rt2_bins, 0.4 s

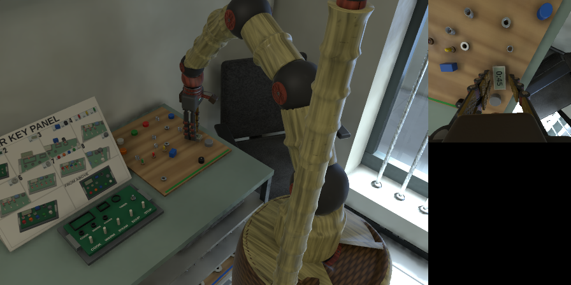R 646 -191 44, 0 0 -100, 42 -91 0, 43. Base. Camera -213 612 946, 53 -57 -63, -72 -70 2

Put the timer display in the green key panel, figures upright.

0 128 127 125 128 128 128 207 128 128 128
